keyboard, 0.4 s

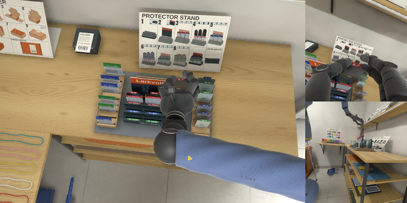R 96 931 444, 14 42 90, 97 -26 -2, 25, tips 0 -24 176, 15 20 177, -15 26 178. Base. Camera 2200, 0 93 36, 100 0 0

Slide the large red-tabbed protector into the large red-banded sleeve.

> f9 x15
